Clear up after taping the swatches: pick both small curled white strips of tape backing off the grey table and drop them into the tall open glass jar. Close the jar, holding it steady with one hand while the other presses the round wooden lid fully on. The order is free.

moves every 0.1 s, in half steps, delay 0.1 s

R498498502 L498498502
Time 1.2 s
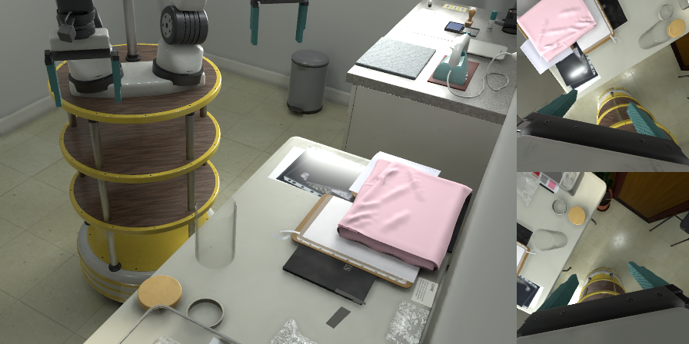C535 R416636499500600500404500473110e383562581 L519625571500600500404500473110e472550645

R500504500 L498504498500498500500
R505512495498500500500 L499512494500496500500
R512524488496498499500 L500526486500492500500
R518538479496496497500 L502542476500488500500
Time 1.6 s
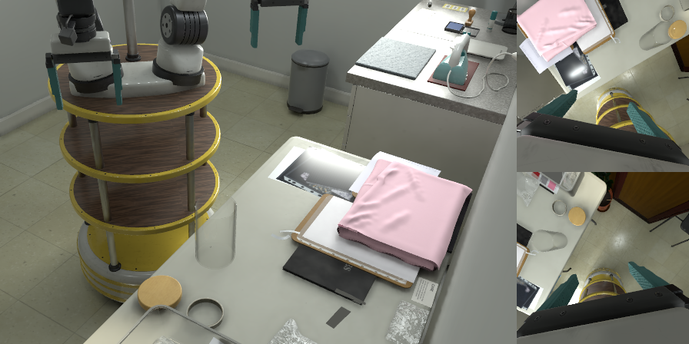C535 R418639498500600499404500472110e384563580 L519628569500600500405500469110e473551643

R525554470494496497500 L504560466500484500500
R531568461492496497500 L505574456500480500489
R536574457490496496500 L506582452498476500500
R536578455489496496500 L506584450498476500490
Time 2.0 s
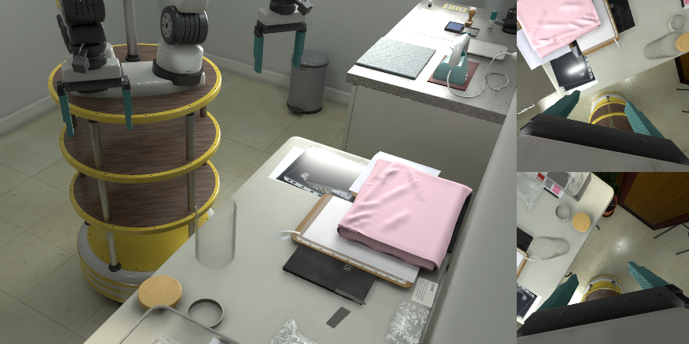C535 R425653489502600494405500469110e388568572 L521644559500600501411500455099e478554633

R536578457490496496500 L504582452498476500500
R536576457490496496500 L504582452498476498491
R536576455489494496500 L506582450498476498500
R536576455489494496500 L506582450500476500490
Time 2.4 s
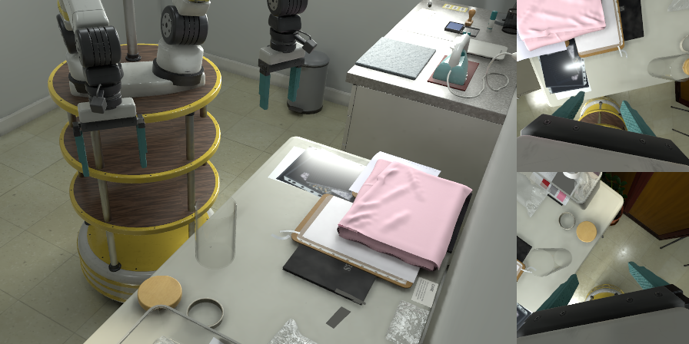C535 R433671479505599487406500465110e393577564 L522663548500600500421500439080e484560620

R536578455490496496500 L506584450500476500500
R536578455490496496500 L506584450498476500490
R536576455490496496500 L506582452498476500500
R536574457490496496500 L504582452498478500490
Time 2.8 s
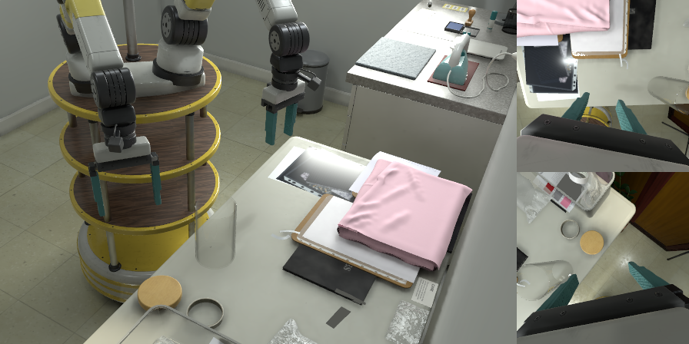C535 R442689468508598481407500462110e400589555 L524682536499600501433500425060e489570604

R535574459490496496500 L505582450498478498500
R533572459492496497500 L506582450498476498500
R531570461494496497500 L506580450498480500500
R530568465494498497500 L505576450498484500500
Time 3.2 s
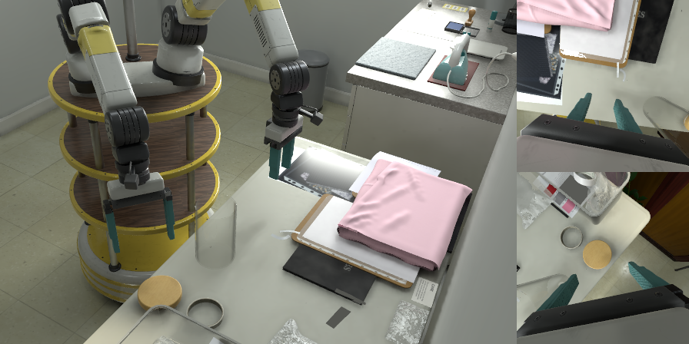C535 R450706459510597477409500460110e405605548 L526701525500600500447500415050e492583590

R528560468 L504570452498488500500
R523552473 L506566452498492500500
R516540480 L505560456500494500500
R510526490 L505552460
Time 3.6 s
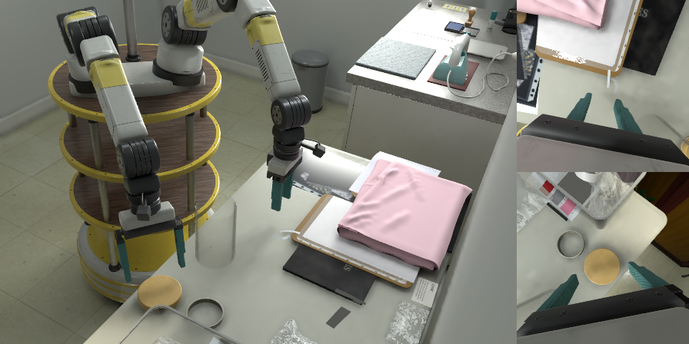C535 R455718452511596475409500459110e410621543 L527717514499600501454500411050e494598579

R505512495 L503538468
L501522480
L500510490
L498502498
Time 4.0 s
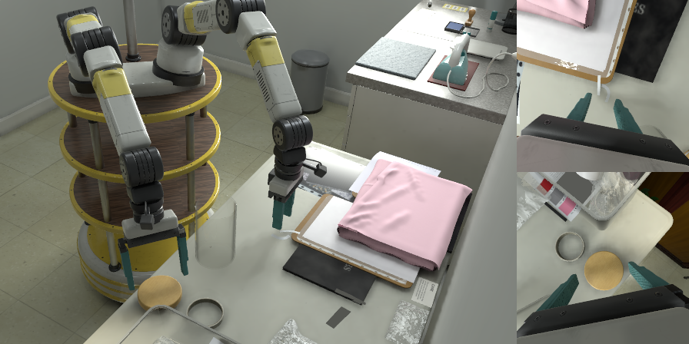C535 R456720451511596475409500459110e411624543 L528723508499600501454500411050e494606575

hold
hold
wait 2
R497496504 L497496504
R495496505
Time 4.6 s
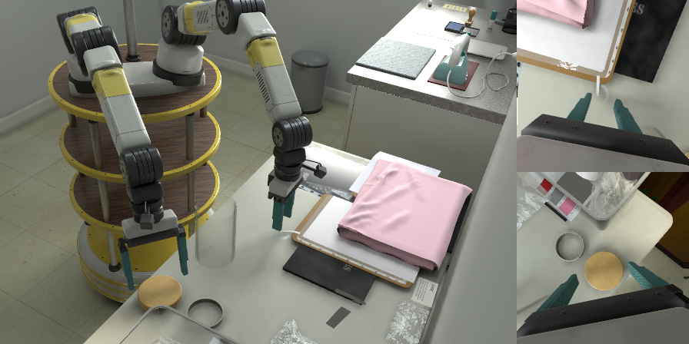C535 R456720451511596475409500459110e411623543 L528723508500600500454500411050e494606575

hold
hold
hold
L498506502
L498514502498498498500
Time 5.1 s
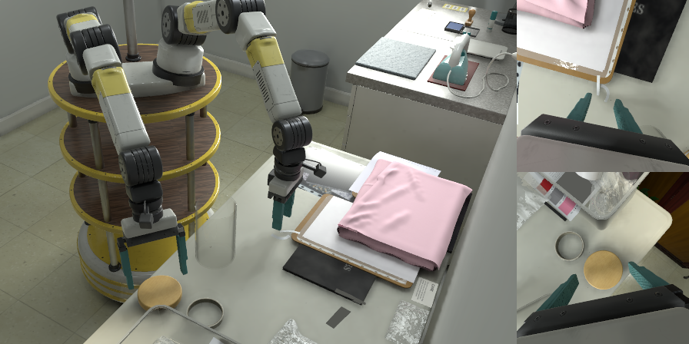C535 R456720452511596475409500459110e410623543 L528724508500600500454500411050e494606574

L500528500
L502538498
L502538500
L498530502
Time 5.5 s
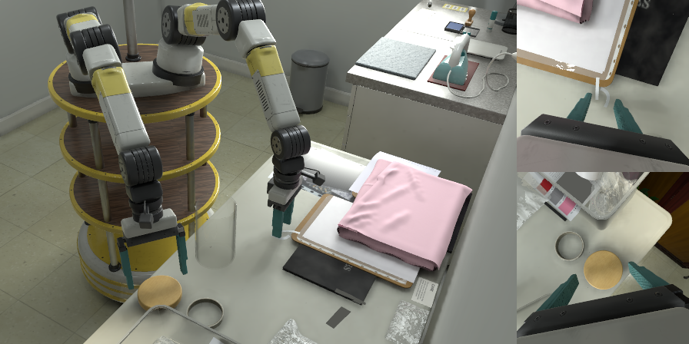C535 R456720452511596475409500459110e410623543 L528732508500600500454500411050e495611573

L498520500
L500514500
L500506502
hold
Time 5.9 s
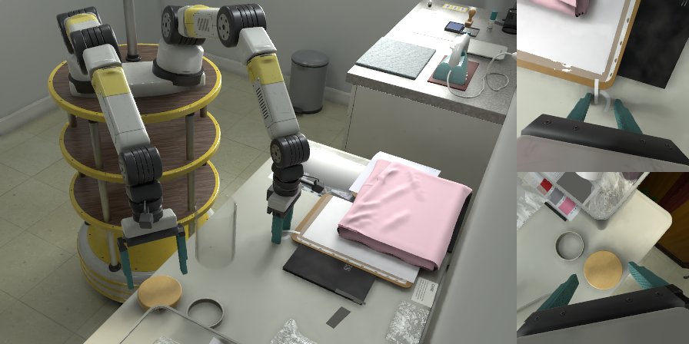C535 R456720452511596475409500459110e410623543 L528735508500600500454500411050e495614572

L498502502500500500460
L498502502500500500460
L498502502498500500460
hold
hold
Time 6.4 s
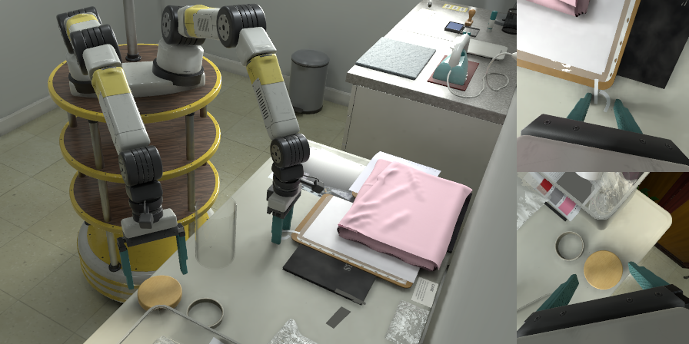C535 R456720452511596475409500459110e410623543 L528735508500600500455500411043e495614572

L498502502500500500468
hold
L496502499
L496500499
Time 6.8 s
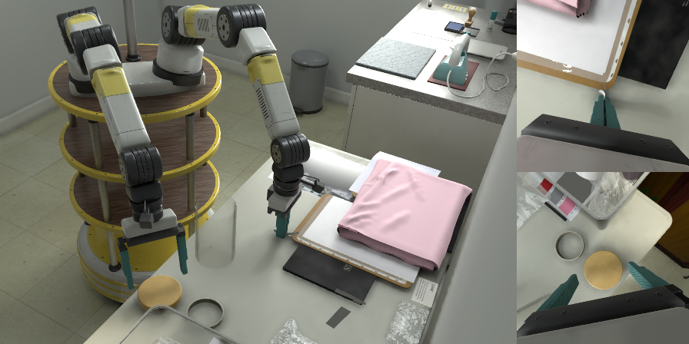C535 R456720452511596475409500459110e411623543 L529735508500600500454500411002e495614572

L496492499
L496480499
L496458501
L494440501500502500500
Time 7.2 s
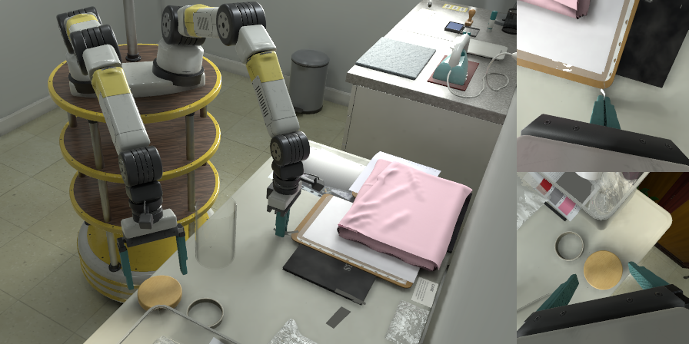C535 R456720451511596475409500459110e410623543 L528730508500600500454500411002e495611573

L486426498500508500500
L479418494500512500500
L469412491500514500500
L460410487502518500500
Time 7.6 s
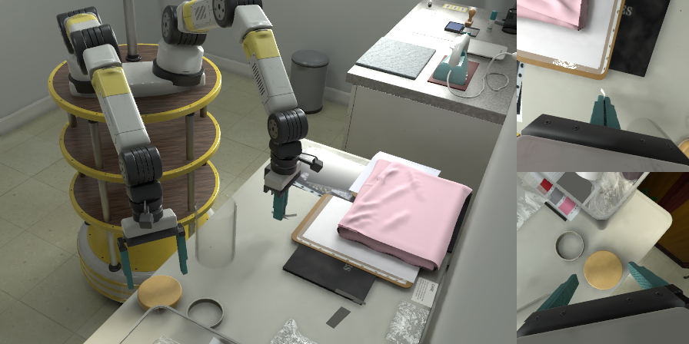C535 R456720452511596475409500459110e410623543 L524713506500600499447499415002e491600576

L454414484502522500500
L449420479500526500500
L441430476500530500500
L435444475500534500500
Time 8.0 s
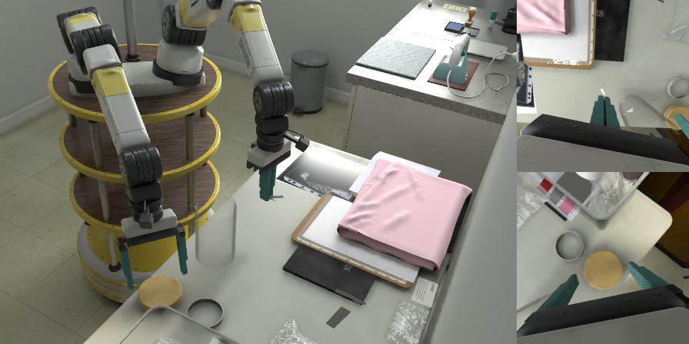C535 R456720452511596475409500459110e411623543 L512695501500600499431500427002e485592579

L433458474500534498500
L431468474500534500500
L433478474500534500500
L433484474500534500500
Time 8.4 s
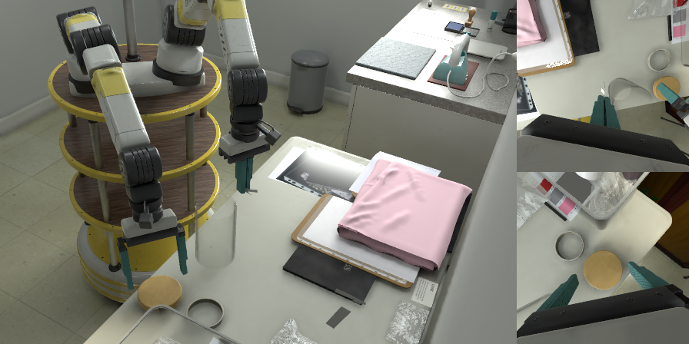C535 R456720452511596475409500459110e411623543 L498688495501600499415500448002e479590577

L437490475500532500500
L445492478500528500500
L458496485500520500500
L473496491500512500500
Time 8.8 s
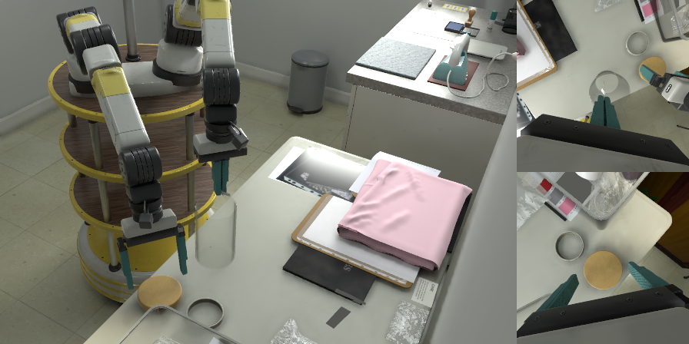C535 R456720452511596475409500459110e411623543 L486686490501600500406501467002e474592574

L488498498
hold
hold
hold
R502504500 L500504502
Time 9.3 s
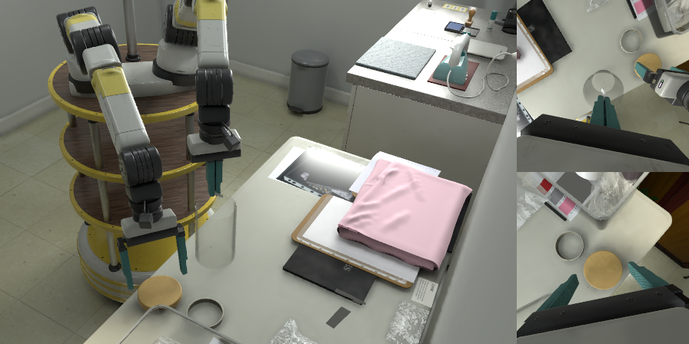C535 R456720452511596475409500459110e410623543 L484686489501600500405501469002e473592574

R502512498498498500500 L500512502
R502522498 L502526502
R500530500 L502534502
R500532502 L500538500
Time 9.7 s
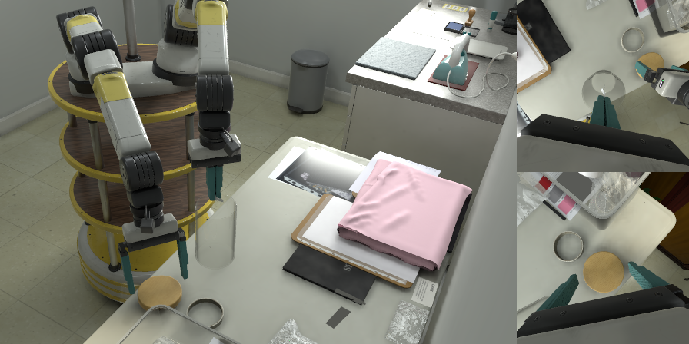C535 R456725451512596475409500459110e411627542 L485692489501600500405501469002e474594573

R500526502 L500536502
R500520502 L499528504
R498514502 L499516504
R497508504 L500506502
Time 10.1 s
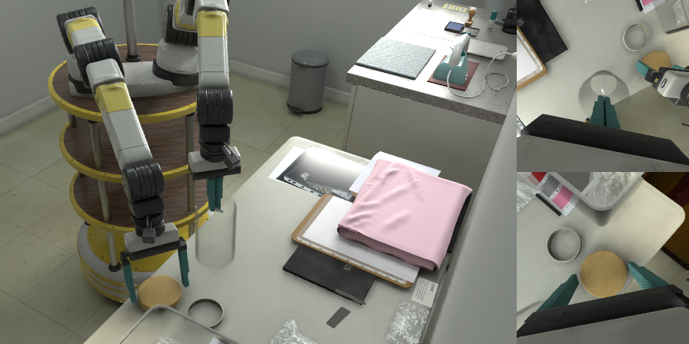C535 R456730450512596474409500459110e412631542 L485698489501600500405501469002e474597571

hold
hold
R499496504500500500460 L498498502500502500524
R499498504500500500460
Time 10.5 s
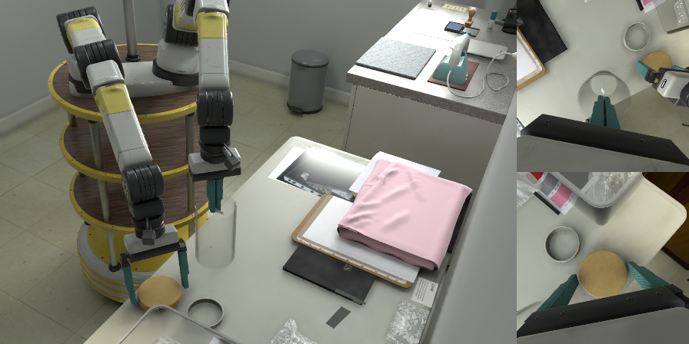C535 R456730451512596474409500459110e412631542 L485699489501600500405501469002e474597571

R500498502500500500460
L500498502
R497498504500500500460
R497498504500500500490
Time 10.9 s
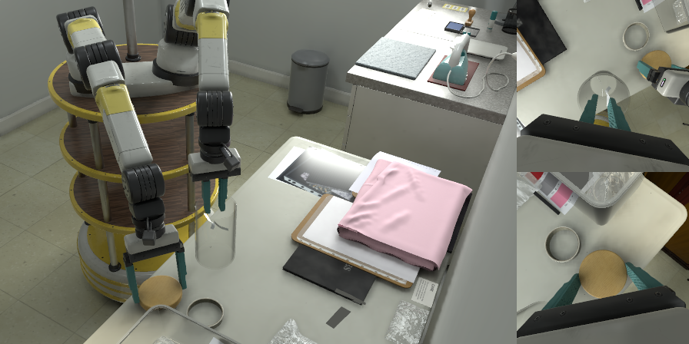C535 R456730451511596475409500459098e412632542 L485699489501600500405501470026e474597571

R498496502500500500490 L500496502
R500488502500500500490 L500488502
R499476504 L499474504
R499456506 L497454504498500500500
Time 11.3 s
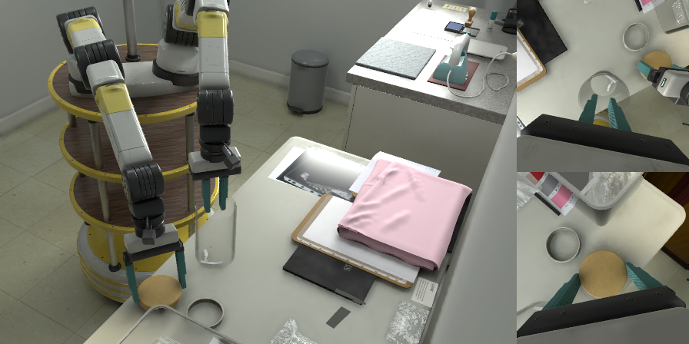C535 R456728450511596475409500459098e412630542 L485696489501600500405501470026e474596572

R501438508 L497438506494500499508
R506420513 L498444514487500496500e504448537
R509410516 L496460524475502494521
R513404520 L495478528469502493500
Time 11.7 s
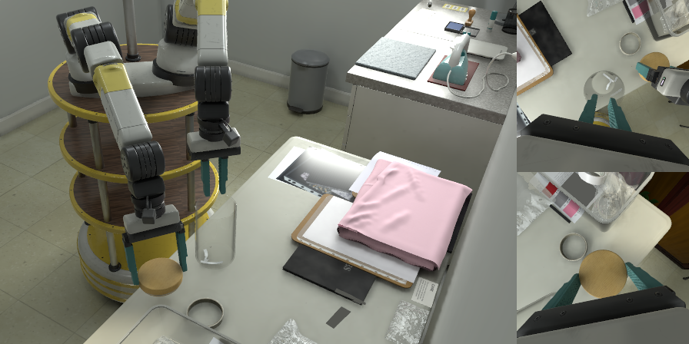C535 R458712452511596475409500459098e411618545 L484685491503599488404500470042e474583581

R514402523 L495490530465502490515
R514402523 L495500530465504490500
R518406527 L493506527465504490510
R524420535 L496512526463502490500
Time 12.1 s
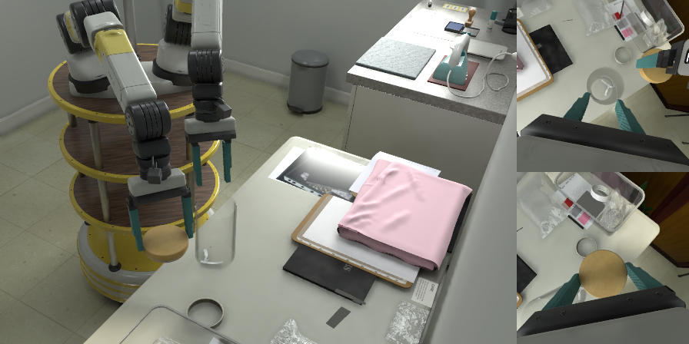C535 R461690457511596475409500459098e411605550 L484685497510592463404499473067e470569594

R535438545 L494514521463502492512
R544466560 L493518517465504492500
R555486570 L493524515465504492513
R558500575 L494526513463502492500
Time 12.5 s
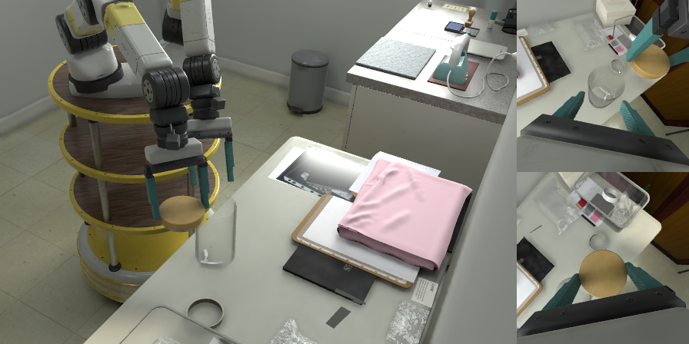C535 R472682470511596475409500459098e415595558 L482690502514578439403498475092e454567595

R555506572 L498522510465502490500
R533504546 L501510504479502492500e471526469
R509500516 L502500500492500497500e512508490
R503500505 L500500500496500499512e523504494
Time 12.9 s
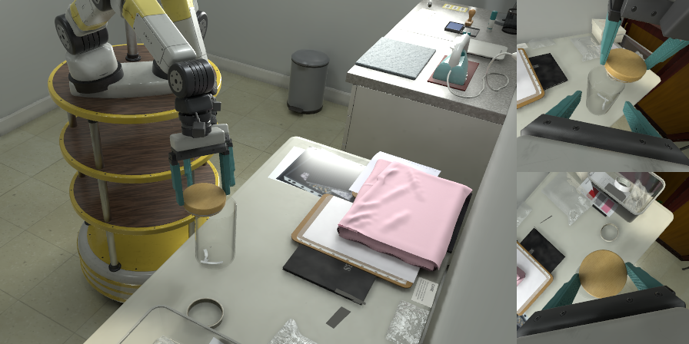C535 R479683480511596475409500459098e419591563 L482693503517566427403499477092e446571589

R516502523 L497516504485502495500e503526470
R530502540 L497526506473502493500e499550447
R520500528 L499518504479502494500e521536463
R504500511 Le542510491
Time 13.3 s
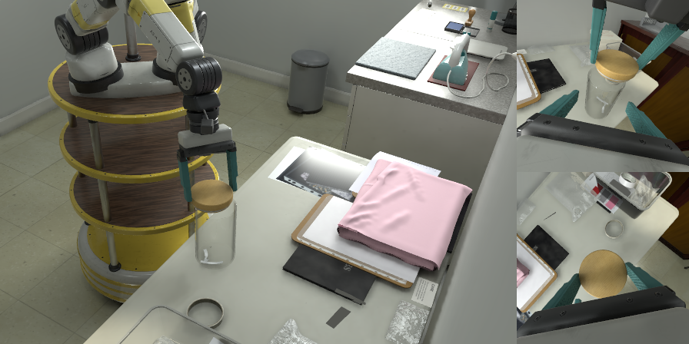C535 R484684485511596475409500459098e422589566 L482697503518555418402499478104e448577582

Le548496504
L497498504e548496506
R501498504 L497506504494500499506e538514490
R506500511 L497520504479502494500e520550457
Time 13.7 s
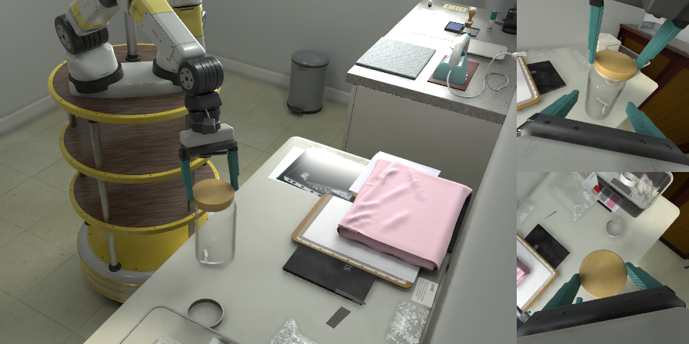C535 R484684485511596475409500459098e422589566 L482698503518553417402499478104e458577583

R508500514 L497528504473502493500
L497522504479502494500
L497512506487502496500
R499498504
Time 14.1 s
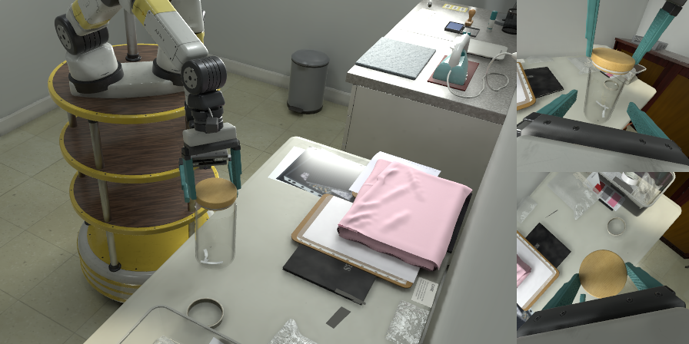C535 R485684487511596475409500459098e422589567 L482702504519538410402500479110e459589573

L498500502498500500500
hold
hold
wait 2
L501500494
